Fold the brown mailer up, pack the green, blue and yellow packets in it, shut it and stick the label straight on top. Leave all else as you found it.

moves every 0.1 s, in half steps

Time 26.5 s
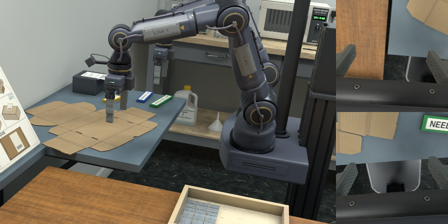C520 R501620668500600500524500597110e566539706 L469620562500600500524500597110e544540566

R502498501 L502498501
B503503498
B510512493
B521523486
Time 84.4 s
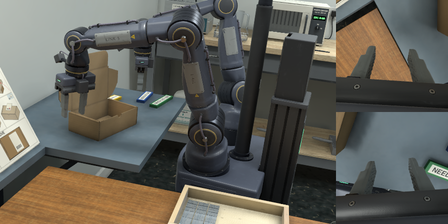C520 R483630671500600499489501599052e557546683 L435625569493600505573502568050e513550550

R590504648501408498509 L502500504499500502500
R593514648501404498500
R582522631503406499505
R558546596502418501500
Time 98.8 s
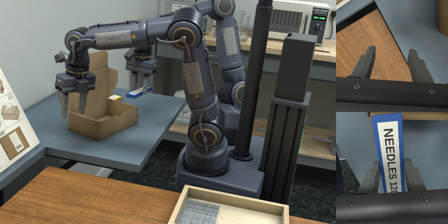C520 R479631654501600500411500546035e549547678 L435626570492600504573503568050e514550550

R405508379500510500500
R411508385499510502500
R422506401499508502500
R437504419499506502500
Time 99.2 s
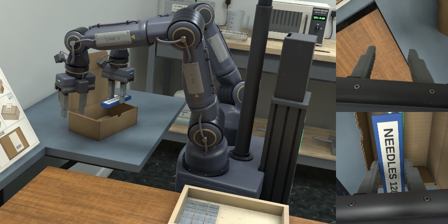C520 R461633629501600501414500552035e529556661 L435626569492600504573503568050e514550550

R461502456
hold
R501496503
hold
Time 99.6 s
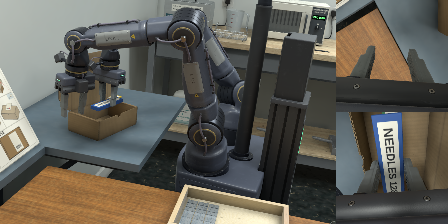C520 R456634623500600500415500553035e525560657 L435626570493600504573502568050e514550550

hold
hold
R501496503
hold
R502498504
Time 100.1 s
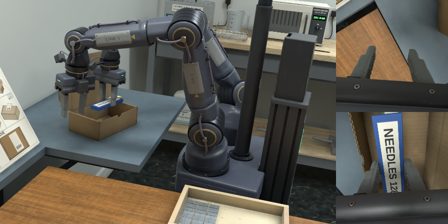C520 R455634623500600500415500553035e525560657 L435626569493600504573502568050e514550550

hold
hold
R502496501
R502522501
R502572501
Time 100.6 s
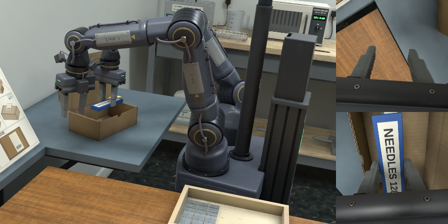C520 R455636623500600500415500553035e524560657 L435626569493600504573502568050e514550550

R502590501e479518488
R502568501
R504536500
R503518502
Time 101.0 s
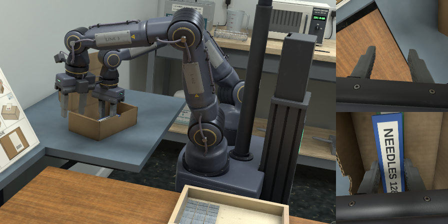C520 R456651623500600500415500553035e521563655 L435626569493600504573502568050e514550550

R502510501500500500515
hold
hold
hold
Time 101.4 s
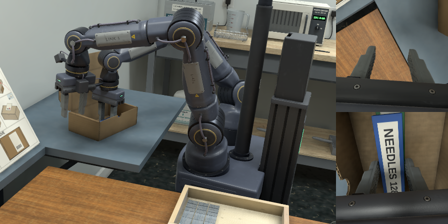C520 R456652623501600500415500553047e521564655 L435626570493600504573502568050e514550550

hold
hold
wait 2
R508432507
R515376518500500500503
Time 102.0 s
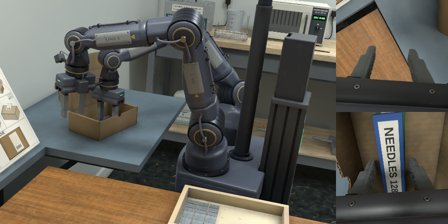C520 R456648624501600500415500553050e522562656 L434626569493600504573502568050e514550550

R533394539
R552450564500500500505
R576480598500498500500
R596484624498496499503
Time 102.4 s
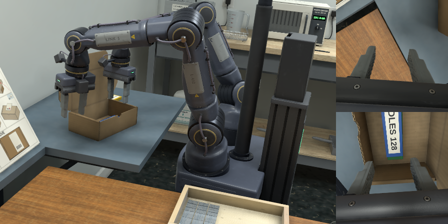C520 R466633637500600500415500552055e535553667 L435626569493600505573502568050e514550550

R606488634498496499500
R602492632500496500503
R585494610
R562496591501496498500
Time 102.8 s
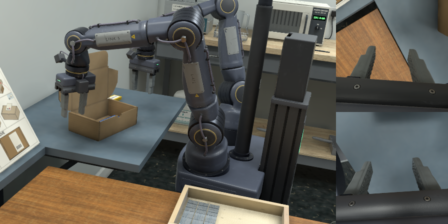C520 R486631664500600499413500550061e557546684 L435626570493600504573502568050e513550550

R507498577
R451502580501498498505e462508500
R394504597501498498500
R364508609502496501500
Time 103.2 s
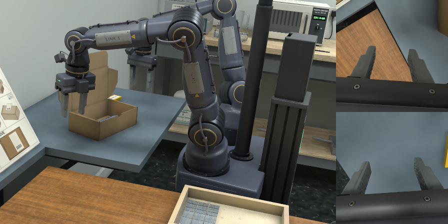C520 R478631681501600499412501548066e552548686 L435626570492600504573503568050e513550550

R365512607
R389520587502498501503
R425546558
R457570532501498503500
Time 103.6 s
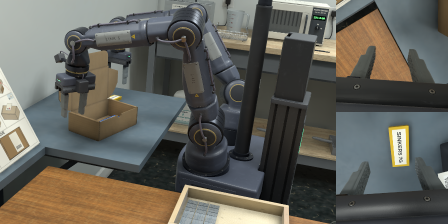C520 R454637700502600500412501547069e529560690 L435626570492600504573503568050e514550550

R483552513501498503500
hold
hold
hold
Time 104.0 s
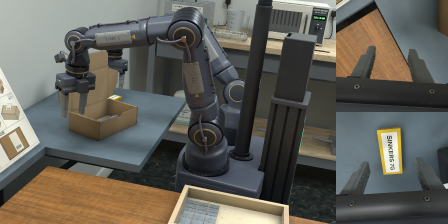C520 R452644701501600500411501546069e526562691 L435626570493600504573502568050e514550550

hold
hold
R501498498
hold
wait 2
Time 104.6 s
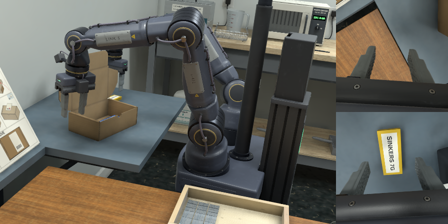C520 R451644701500600500411500546069e526562690 L435626570493600504573502568050e514550550

R502522497
R503544495500500500495
R502554497
R502546501500500500481
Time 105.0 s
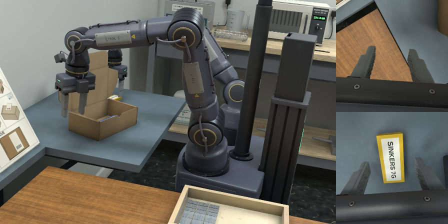C520 R451651700501600500411501546064e524564691 L435626570493600504573502568050e514550550

R502532501
R503518499
R501506498
hold
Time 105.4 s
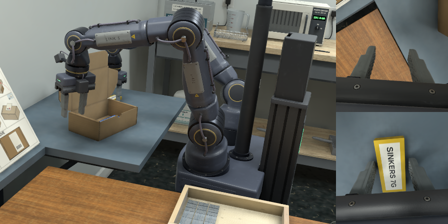C520 R451656700501600500411501546050e522565691 L435626570493600504573502568050e514550550

hold
R502498501500500500485
hold
hold
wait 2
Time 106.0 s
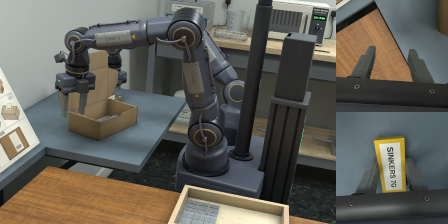C520 R451656700501600500411501546039e522566691 L435626570493600504573502568050e514550550

hold
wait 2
R504454498
R507410497
R509394494
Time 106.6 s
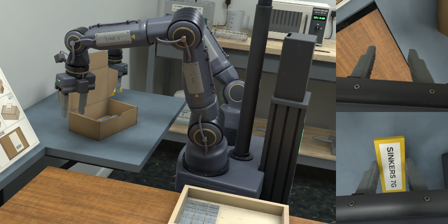C520 R452644700501600500411500546039e525563690 L435626570493600504573502568050e514550550

R515408490
R533438476
R557466460e554460484
R589480435500502500500e580450481
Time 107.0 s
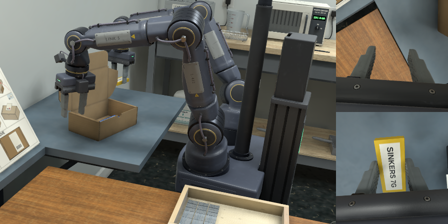C520 R461633693500600500411500546039e534556688 L435626570493600504573502568050e514550550

R613484419500504500500e598450485
R622488410498504499500e604458491
R615490411498504499500
R588494425498504499500
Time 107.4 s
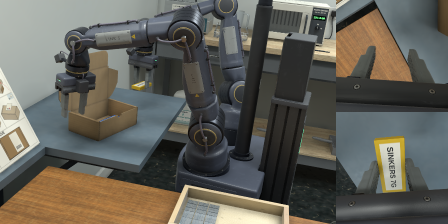C520 R485631675500600500413500549039e556547686 L435626570493600504573502568050e514550550

R556496435
R510498438498504499500
R467502431500504500500
R431504406
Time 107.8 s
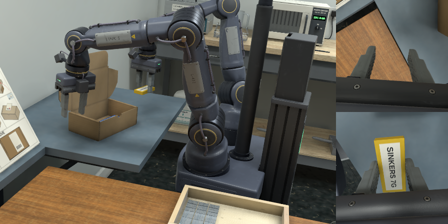C520 R484631661501600500414501551039e557546683 L435626570493600504573503568050e513550550

R410506382500502500500
R399508366500504500500
R398508363
R409506379499502502500
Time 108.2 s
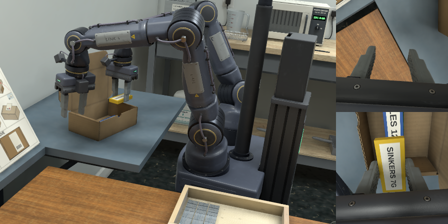C520 R463633633501600500415501552039e534553666 L434626569492600504573503568050e514550550

R427504404
R459502447
R487500483
hold
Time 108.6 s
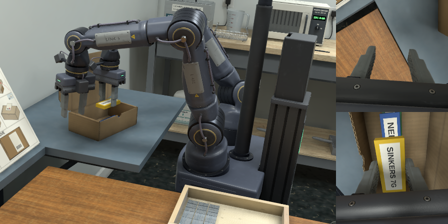C520 R456634623501600500415501553039e524560657 L435626570493600504573502568050e514550550

hold
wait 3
R502498504
hold
hold
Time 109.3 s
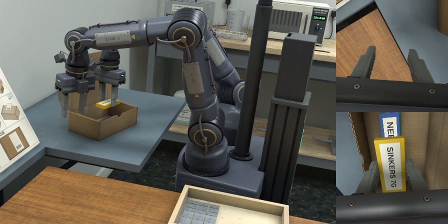C520 R456634623501600500415501553039e524560657 L435626569493600504573502568050e514550550

hold
R502534501e496504491
R502568501
R504568500
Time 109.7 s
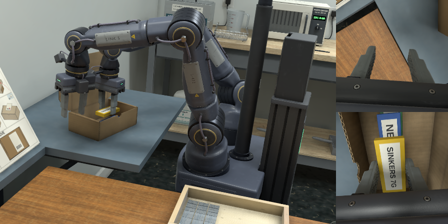C520 R455643623501600500415501553039e523561656 L435626569493600504573502568050e514550550

R503544502
R502526501
R502516501500500500515
hold
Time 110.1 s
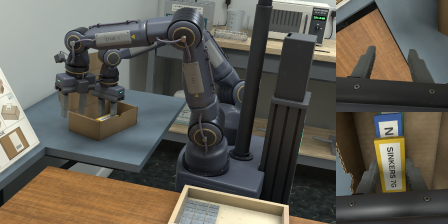C520 R456649623501600500415501553039e521563655 L435626570493600504573502568050e514550550

hold
hold
hold
hold
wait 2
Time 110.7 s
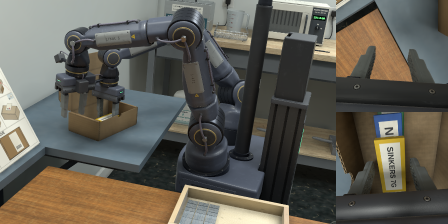C520 R456649623501600500415501553054e521563655 L435626570493600504573502568050e514550550

hold
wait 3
R502440501 L490478513502522501500
R506382506499500502500 L480456525503542499500
R528370535495500504500 L473444533503554499500
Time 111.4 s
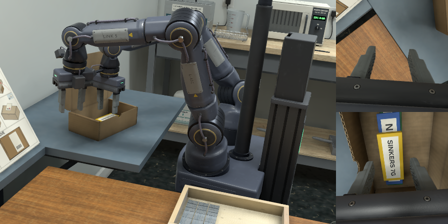C520 R456637624500600500415500553054e525560657 L432621572493600507583502556050e511550550

R552396572493500503497 L471444536505558499500
R571412606492500505500 L469444540505562499500
R580424619490500505500 L471450541504562500500
R568436616490500505500 L473460549504562500500
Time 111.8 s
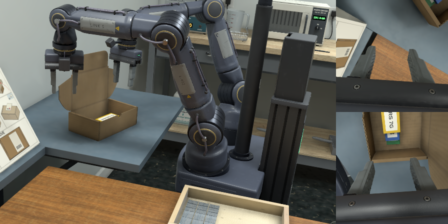C520 R469617643496600493415500553051e544548674 L425610580499599512599500515050e502553553

R545446602493500503500 L475466560505562499500
R514454588496500502500 L477472568505564499500
R487456576496500502500 L480474575504566500500
R439458554493500503500 L483478570504560500500
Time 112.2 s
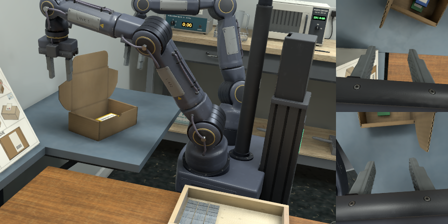C520 R472606662493599488415500553051e553547684 L420604594506599514595499467050e490559560

R404466531492500505500 L489484557504548500500
R426480514 L494490534503530499500
R475494503
hold
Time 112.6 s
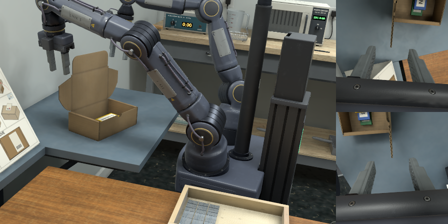C520 R459602667492599485415501553051e542551683 L418602602510598514584499446050e483563566

hold
hold
hold
R501498498
hold
